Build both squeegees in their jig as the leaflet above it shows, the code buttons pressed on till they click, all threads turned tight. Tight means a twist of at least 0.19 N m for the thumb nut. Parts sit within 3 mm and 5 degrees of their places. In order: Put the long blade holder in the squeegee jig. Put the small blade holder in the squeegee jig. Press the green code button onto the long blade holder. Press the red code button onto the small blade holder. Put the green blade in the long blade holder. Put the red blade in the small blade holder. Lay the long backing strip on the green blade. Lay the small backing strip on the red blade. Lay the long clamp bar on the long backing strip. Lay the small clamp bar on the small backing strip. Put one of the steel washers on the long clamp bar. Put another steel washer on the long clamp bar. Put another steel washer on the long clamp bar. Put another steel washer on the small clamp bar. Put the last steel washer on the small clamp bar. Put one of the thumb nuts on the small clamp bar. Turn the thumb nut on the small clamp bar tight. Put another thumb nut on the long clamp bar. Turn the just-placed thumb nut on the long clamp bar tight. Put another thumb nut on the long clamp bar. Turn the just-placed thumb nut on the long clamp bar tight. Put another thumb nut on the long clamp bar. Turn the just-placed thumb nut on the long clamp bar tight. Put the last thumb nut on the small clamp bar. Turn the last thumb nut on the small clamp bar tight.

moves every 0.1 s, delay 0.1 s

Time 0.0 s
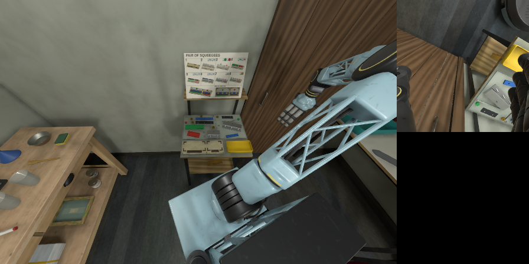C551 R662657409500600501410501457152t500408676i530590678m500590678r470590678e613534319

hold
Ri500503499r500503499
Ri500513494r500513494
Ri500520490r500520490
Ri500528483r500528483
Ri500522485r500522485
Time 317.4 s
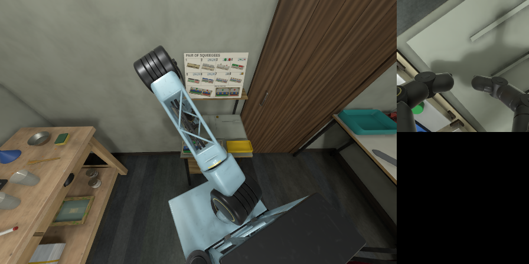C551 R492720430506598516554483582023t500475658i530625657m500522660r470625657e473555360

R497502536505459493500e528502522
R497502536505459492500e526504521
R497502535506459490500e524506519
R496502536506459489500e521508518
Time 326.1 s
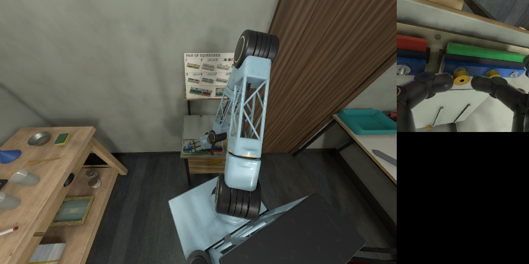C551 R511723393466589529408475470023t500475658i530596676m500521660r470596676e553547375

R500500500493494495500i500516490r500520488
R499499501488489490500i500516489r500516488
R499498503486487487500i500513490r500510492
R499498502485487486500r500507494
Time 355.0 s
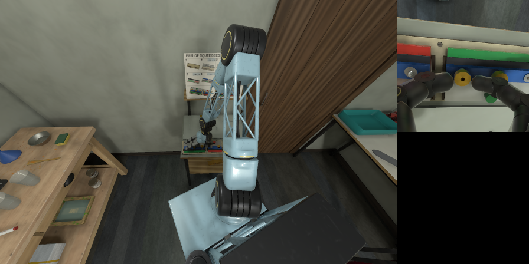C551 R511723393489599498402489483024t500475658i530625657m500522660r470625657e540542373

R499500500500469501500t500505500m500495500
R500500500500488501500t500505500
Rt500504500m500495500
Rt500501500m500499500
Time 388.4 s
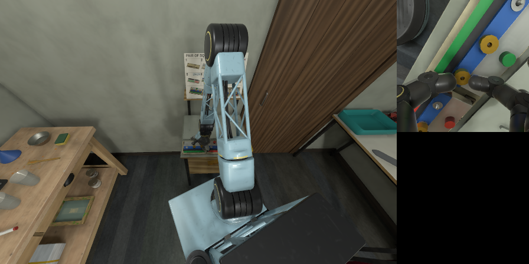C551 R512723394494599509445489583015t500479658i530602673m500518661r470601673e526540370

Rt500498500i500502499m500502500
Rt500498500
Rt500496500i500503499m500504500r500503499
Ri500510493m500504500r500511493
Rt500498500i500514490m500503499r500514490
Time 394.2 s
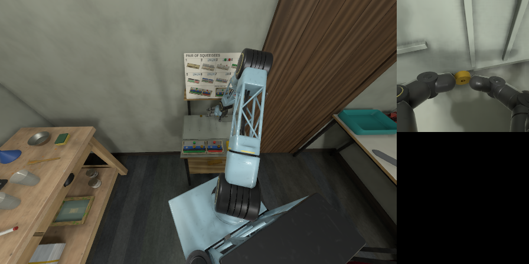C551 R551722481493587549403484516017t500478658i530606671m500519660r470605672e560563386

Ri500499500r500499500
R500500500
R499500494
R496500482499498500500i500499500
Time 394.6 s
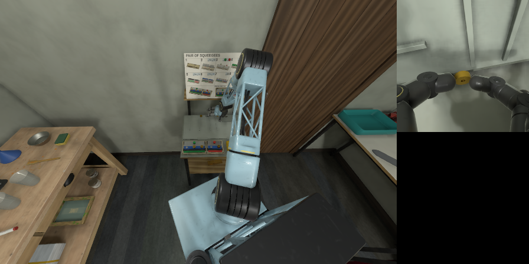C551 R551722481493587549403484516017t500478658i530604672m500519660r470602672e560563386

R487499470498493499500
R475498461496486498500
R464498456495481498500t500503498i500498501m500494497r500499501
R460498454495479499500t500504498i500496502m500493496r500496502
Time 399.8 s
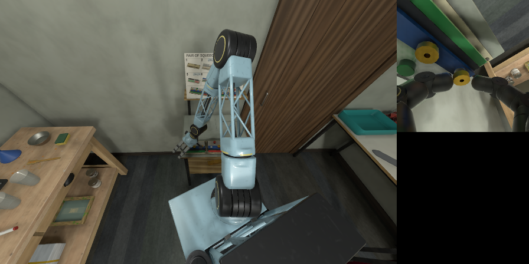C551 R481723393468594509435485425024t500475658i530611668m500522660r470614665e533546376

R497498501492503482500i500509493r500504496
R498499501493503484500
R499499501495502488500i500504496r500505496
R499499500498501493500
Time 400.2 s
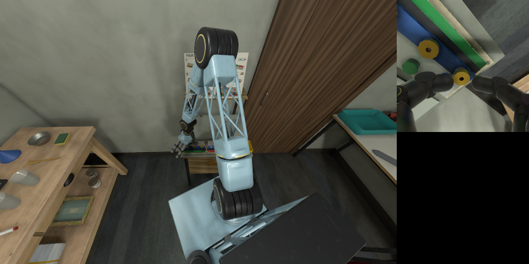C551 R481722393491600499430493429024t500475658i530621660m500522660r470618663e517544372

Rr500505496
Ri500505496r500504496
hold
Ri500503497r500503497
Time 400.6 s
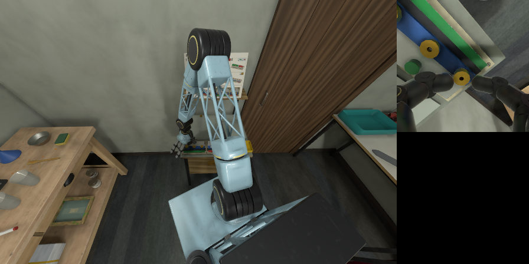C551 R481722392497600497429496430024t500475658i530622660m500522660r470622659e513544371

R501500500r500503497
Rt500504500m500497501
Rt500505500m500496501
Rm500495500
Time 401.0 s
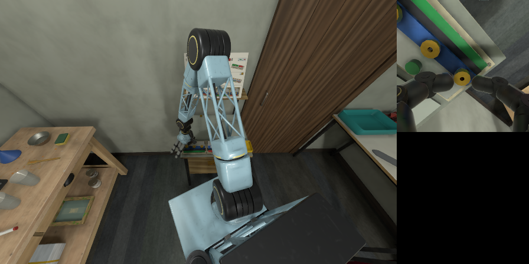C551 R481722393497600497429496430023t500476658i530625657m500522660r470621661e513544371

Rt500504500m500496500
Rt500501498i500499501m500498498
Rt500504497i500494505m500493496r500501499
Rt500507495i500493506m500488493r500497503
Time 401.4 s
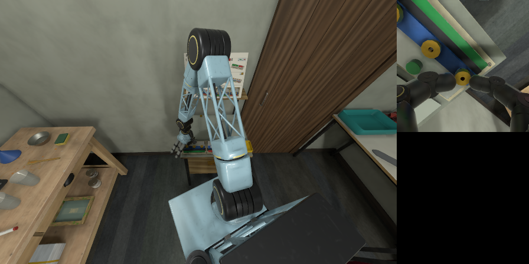C551 R481722393497600497429496430017t500478659i530625657m500519661r470620661e513543371

Ri500492506r500493505
R500500500500510500500t500509496i500492506m500486493r500493506
R500499500500528500500i500492506r500493505
R500499500500542500500t500508496i500492505r500492505
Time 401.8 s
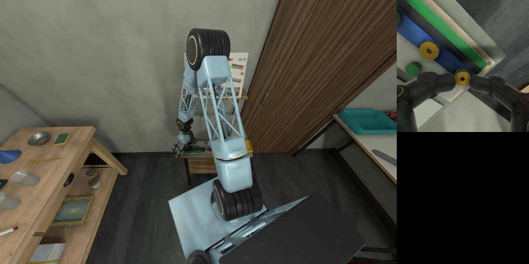C551 R481722393497600497422496437017t500478658i530615665m500519660r470613667e512544370

R500499500500547500500i500492505m500487493r500492505
R500499500500547500500i500492505m500488494r500493504
R500500500500547500500t500507496i500492505r500493504
R500500500500547500500i500492505m500489494
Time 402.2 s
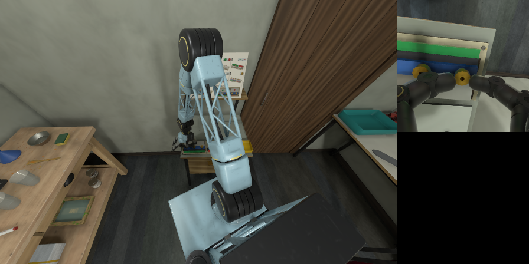C551 R481722393495600499401495491016t500478658i530606670m500518660r470605672e506542367

R500500500500547500500i500492504r500495502
R500500500500547499500
R500500500500547499500m500490495r500497501
R500500500500547500500i500497501r500496501
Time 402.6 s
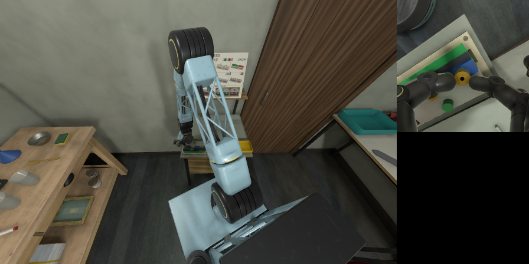C551 R481722393496600502417496556017t500478658i530597675m500518660r470598675e499542364

R500499500500547500500
R500500500500547500500
R500500499500546499500
R500500499500546499500t500506497
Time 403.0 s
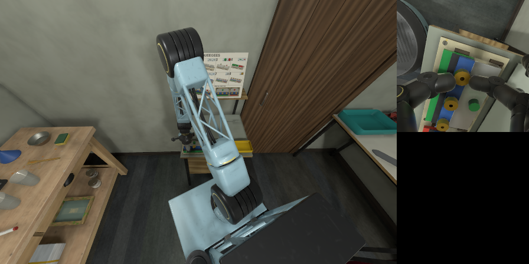C551 R482722393498600504479496598017t500478658i530594676m500518660r470594676e491542360

R500500500500547499500e469504483
R500500499500547499500
R500500499500547499500
R500500499501546500500
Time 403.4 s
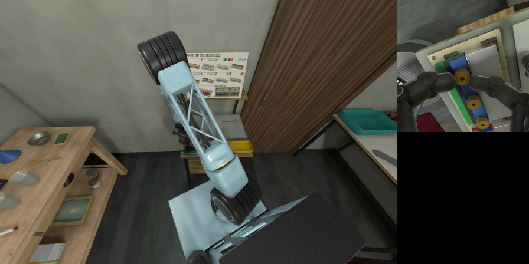C551 R482722393502600503545496589017t500478658i530594676m500518660r470594676e480543354

R500500500501546500500e468510481
R500499500500537499500
R499499500500519499500
hold
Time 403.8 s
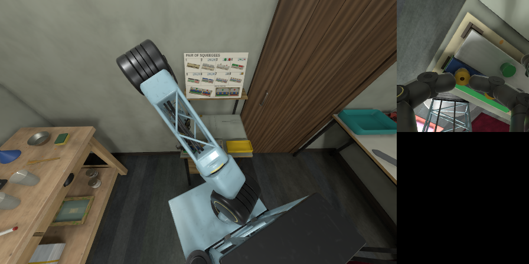C551 R482722393504600502587496549016t500478658i530594676m500519661r470594676e468547346

hold
hold
Rt500504498m500493496
Rt500501499m500497499
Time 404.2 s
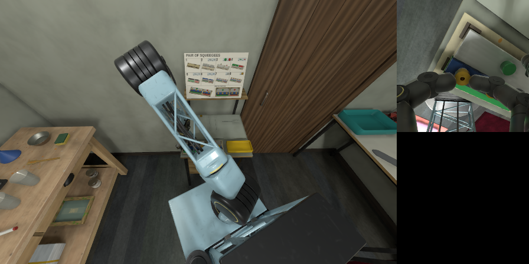C551 R482722393504600502587495549016t500478658i530594676m500519661r470594676e466547346

Rt500499500m500501500
hold
Rt500498500
Rt500497500i500507497m500503500r500507497
Ri500516491m500504500r500515492
Ri500517491r500522488
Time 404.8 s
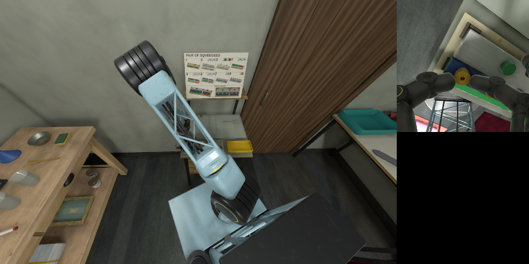C551 R482722393504600502587495549019t500477658i530595676m500520661r470595675e466547345

Ri500516490m500502499r500519488
Ri500514490m500500499r500515489
R500500500500497500500i500512491r500509493
R500501500500481500500i500509493
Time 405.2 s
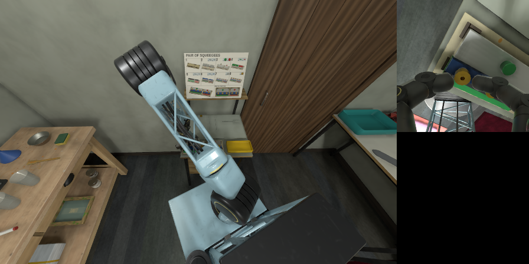C551 R482722393504600502587495549024t500475658i530615664m500523660r470619662e466547345

R501501500500464500500r500503498
R501501501500455501500
R500500501500453501500
R500499501500452500500r500501499
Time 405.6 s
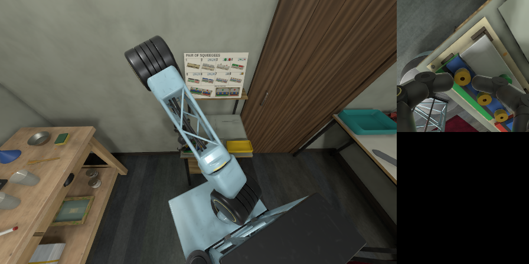C551 R482722393503600504566495575024t500475658i530624657m500523660r470625657e474545350

R500499501500453500500
R500499501500453501500
R500500501499453501500
R500500500499453500500
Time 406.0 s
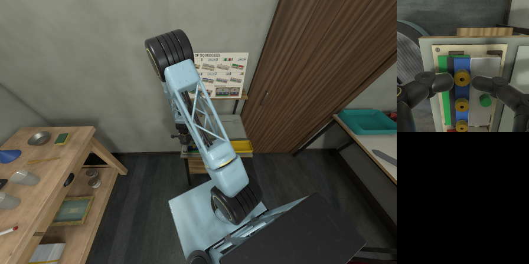C551 R482722393500600505494495600024t500475658i530625657m500523660r470623659e486542357

R500500499500454500500
R500500500500454501500
R501500500499454501500
R500500500499453500500
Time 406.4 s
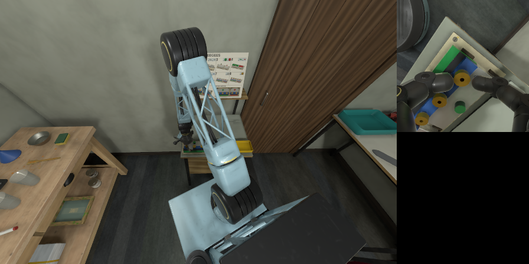C551 R481722393497600504433495574024t500475658i530625657m500523660r470623659e495542362

R499500499500453500500
R499500500500454501500
R500500500500454501500
R501500500500454500500
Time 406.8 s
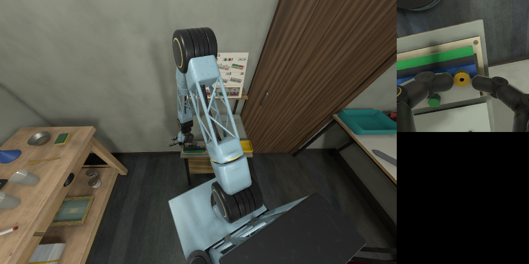C551 R481722393496600501401496515024t500475658i530625657m500523660r470623659e503542366

R500500499500453500500
R500500500499453500500
R501500501499457500500t500502500m500498500e516504509
R501500500500473500500t500505500m500495500
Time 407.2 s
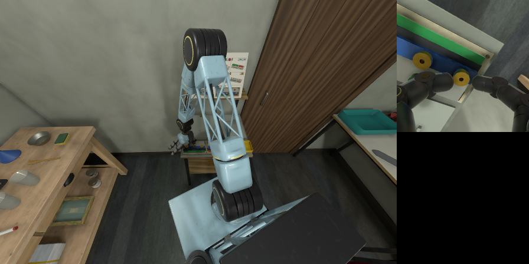C551 R481722393496600498414496449024t500475658i530625657m500523660r470623659e511543370

hold
R499500500500499500500t500504500m500495500
Rt500500499m500499499
Rt500502498i500498501m500495498r500500499
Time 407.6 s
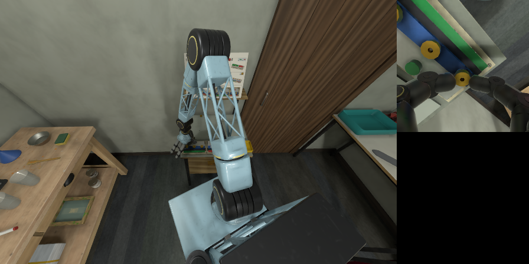C551 R481722393497600497429496430016t500478659i530625657m500518660r470623659e513544371

Rt500505496i500495505m500490494r500496503
Rt500507496i500493506m500488494r500493506
R500499500500503500500i500492506r500493505
R500499500500519500500t500508496i500492506m500487494r500495504
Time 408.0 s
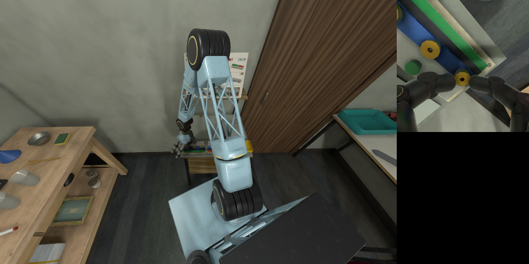C551 R481722393497600497429496430016t500478658i530620661m500518660r470616665e512544371

R500499500500536500500i500492506r500495503
R500499500500546500500i500492505m500488494r500493504
R500499500500548500500i500492505r500495503
R500499500500547500500t500507497i500492505m500489495r500493504
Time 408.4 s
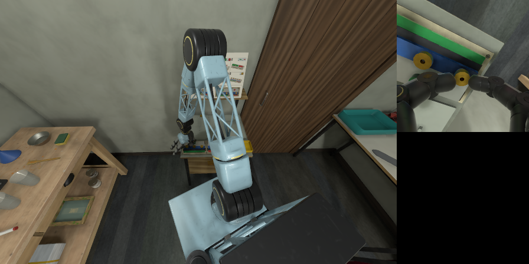C551 R481722393496600498406495466016t500478658i530610668m500518660r470609669e509543369

R500499500500547500500i500492505m500490495r500493504
R500499500500547499500t500506497i500493504
R500499500500547499500i500496502m500491495r500495502
R500499500501547500500t500505497m500492495
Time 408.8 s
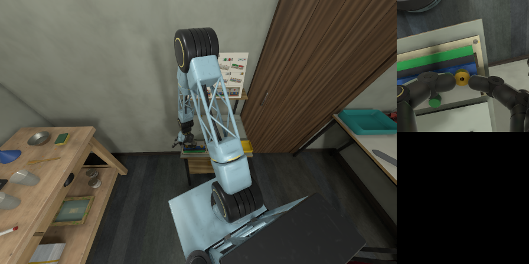C551 R481722393496600501406496533016t500478659i530601674m500517661r470601674e502542365

R501500500501547500500i500498500m500493496r500497501
R501500500500546500500i500498501r500496501
R500499500500546499500i500497501
R500499500500547499500i500497501r500498501
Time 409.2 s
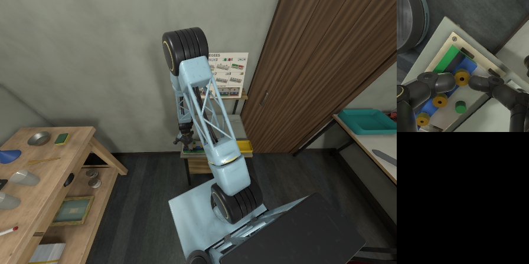C551 R481722393497600504447495585016t500478659i530597675m500518661r470596675e494542361

R500499499500547500500
R500500499500547500500
R500500499500546500500e469505483
R500499499500546499500
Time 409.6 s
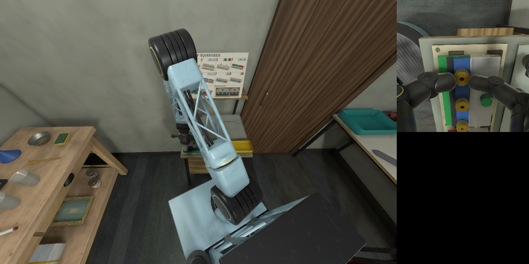C551 R481722393500600504513496599016t500478659i530594676m500518660r470595676e485542356

R500499499500547499500
R500499500500547499500
R500500500500544499500
R500499500501528500500
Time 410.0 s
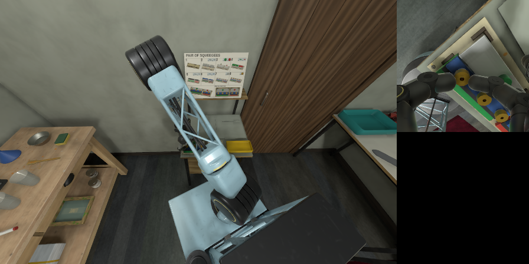C551 R482722393503600503572496569016t500478658i530594676m500518661r470595676e471546349

hold
hold
hold
hold
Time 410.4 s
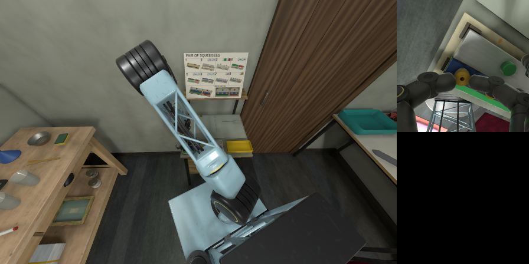C551 R482722393503600503587496549016t500479658i530594676m500518661r470595676e467547346

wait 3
Rt500502499m500496498
Rt500500501m500499500
Rt500499500m500501500
hold
Rt500498500m500502500
Rt500496500i500514493m500505500r500514493
Rt500497499i500517491r500520489
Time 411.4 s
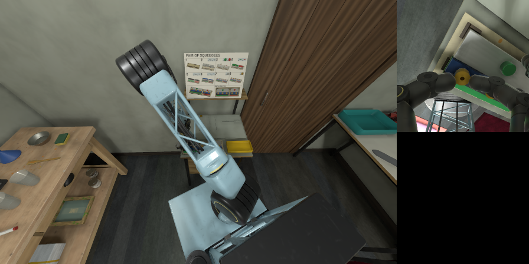C551 R482722393504600503587496549017t500478659i530594676m500519661r470595676e467547346

Ri500517490m500503499r500520488
Ri500516489r500515489
Ri500514490r500511491
R500500500499490500500i500510492r500508493
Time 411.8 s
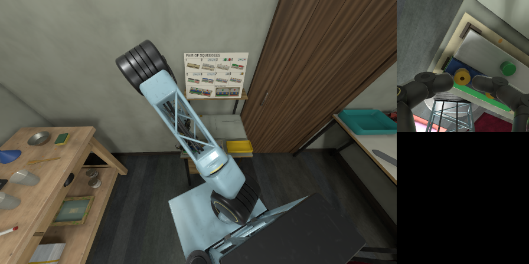C551 R482722393504600503587496550024t500475658i530614665m500523660r470616664e467547346

R501500500499472500500r500505496
R501500501500458500500i500502498
R501500500500453500500
R500500500500453500500i500501499
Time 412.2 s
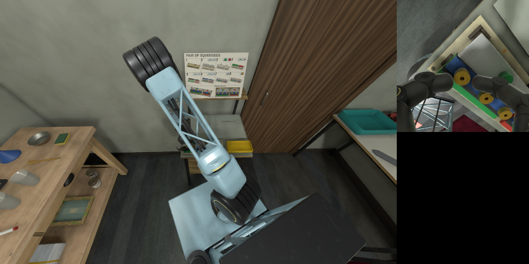C551 R482722393503600503565496576024t500475657i530624658m500523660r470625657e473545350

R499500500500453501500
R500499501500453501500
R500499501500453501500
R500500500500454500500
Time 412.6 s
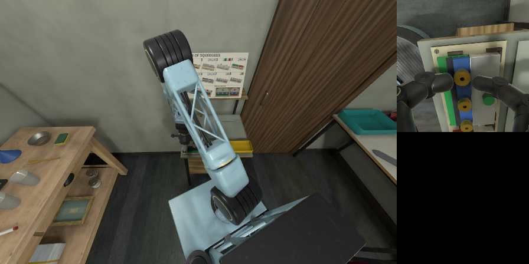C551 R482722393501600505511495599024t500475657i530624657m500523660r470624657e485542356

R500500500500454500500
R500500500499454500500
R500500500499453501500
R500500500499453501500
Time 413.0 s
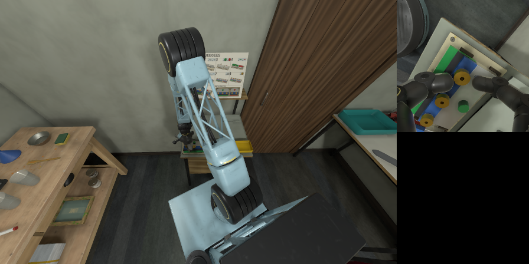C551 R481722393498600504439496579024t500475657i530624657m500523660r470624657e493542361

R501500500500454501500
R500500500500454500500
R500500500500454500500
R500500500500454500500
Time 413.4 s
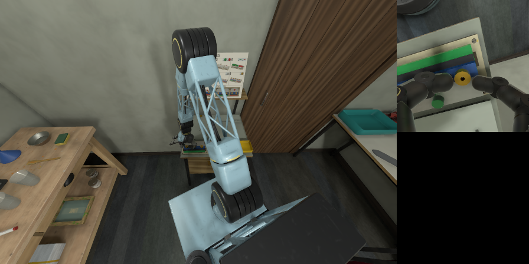C551 R481722393496600501403496523024t500475657i530625657m500523660r470624657e502542365

R500500500499453500500
R500500499499453500500
R500500500500454501500
R501500500500464501500t500503500m500497500e513502506
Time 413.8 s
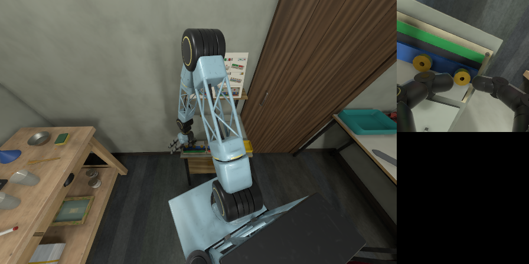C551 R481722393496600498407496464024t500475657i530625657m500523660r470624657e509543369

R500499500500482500500t500505500m500495500
hold
Rt500504500m500495500
Rt500499500m500499500
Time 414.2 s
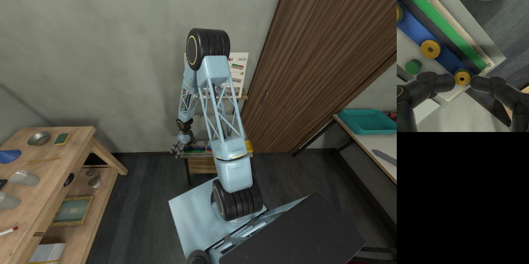C551 R481722392497600497429496429019t500478657i530625657m500520660r470624657e512543370

Rt500501498i500497503m500496497r500497503
R500501500500500500500t500504497i500493506m500491495r500493506
Rt500509496i500493506m500487493r500493506
R501499500500510500500i500492506m500487494r500492506
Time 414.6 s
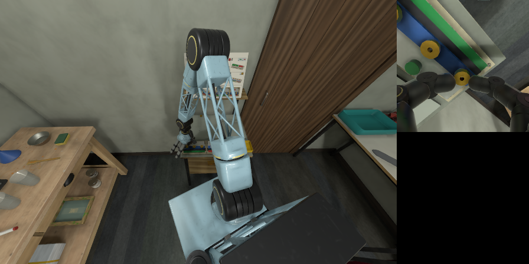C551 R481722392497600497429496430016t500478657i530623658m500518660r470623658e512543370

R500499500500528500500i500492506r500492506
R500499500500542500500t500508496i500492506r500492506
R500499500500547500500t500507496i500492505r500492505
R500500500500547500500i500492505m500488494r500492505
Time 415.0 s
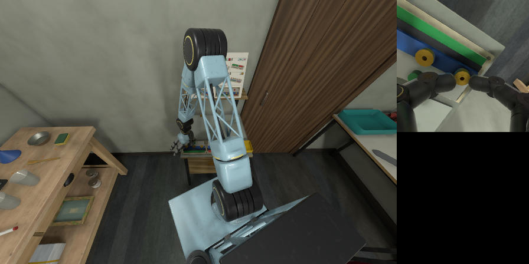C551 R481722393496600498413496450016t500478658i530614666m500518660r470613666e509543369

R500500500500547500500i500492505m500489494r500494504
R500500500500547500500t500506497i500492505m500490495r500493504
R501500500500547500500i500493504r500495503
R501500500500547499500r500498501
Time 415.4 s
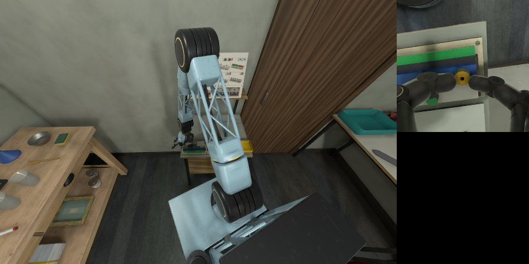C551 R481722393495600501403495525016t500478658i530603673m500518660r470604672e503542365

R500500500500547499500r500498501
R500500500500547500500t500505497i500498501m500491495
R500500500500546500500
R501500500500546499500r500498500
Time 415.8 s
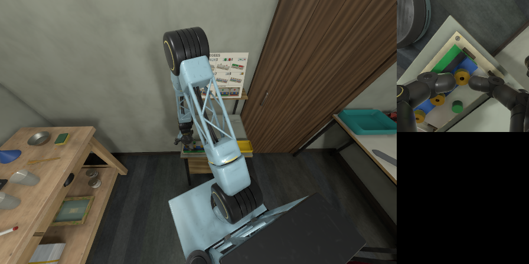C551 R481722393497600503441496580016t500478658i530599675m500518660r470600674e495541362

R500500499500547499500t500506497i500499500m500491496
R500500499501547499500r500498501
R500500500501547500500i500499500r500496502
R500500500500546500500i500498501e470505483
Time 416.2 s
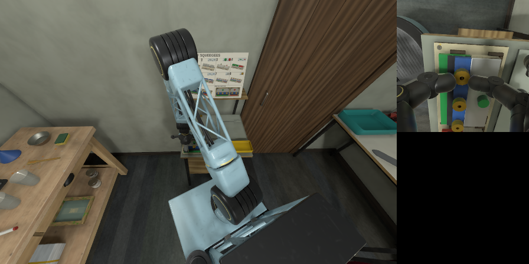C551 R482722393500600504496496600015t500478658i530597676m500517660r470598675e486542357

R500500499500547500500
R500500499500547499500
R500500499500547499500
R500500500500536499500
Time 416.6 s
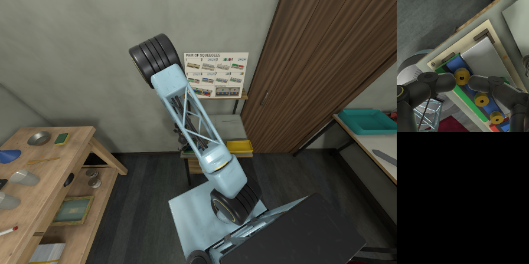C551 R482722393503600503566496575015t500479658i530595676m500517660r470595677e473545350

R500500500500518500500m500492496
hold
hold
Rt500505497
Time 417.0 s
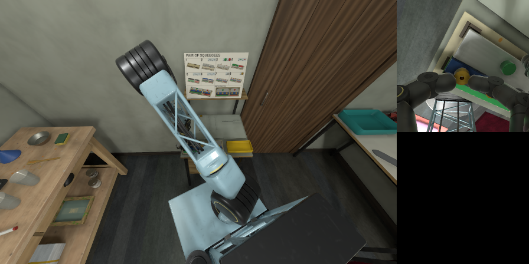C551 R482722393503600502587496549015t500479658i530595677m500517660r470594677e467547346

Rt500504498m500494497
Rt500501499m500498499
Rt500499500m500501500
hold
Rt500498500m500501500
Rt500497500i500510495m500504500r500510495
Rt500497500i500517491m500505500r500517491
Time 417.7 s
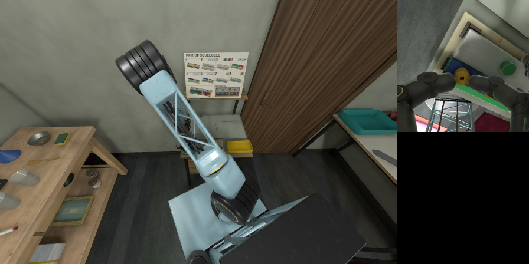C551 R482722393504600502587496550016t500478658i530595677m500518660r470594677e467547346

Ri500522486m500504500r500517490
Rt500499500i500518487r500516489
Rr500514490
R500500500500497500500i500508494r500511491
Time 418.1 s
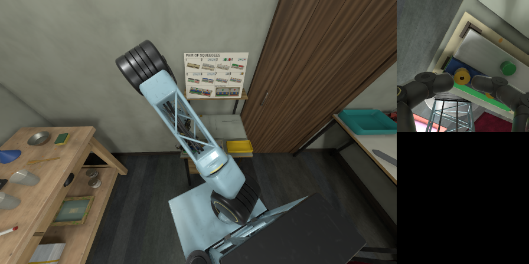C551 R482722393504600502587496550023t500475658i530616664m500522660r470613666e467547346

R500500500499482502500i500505496r500507494
R501500501497464503500
R502500502498455503500
R500500501499453502500
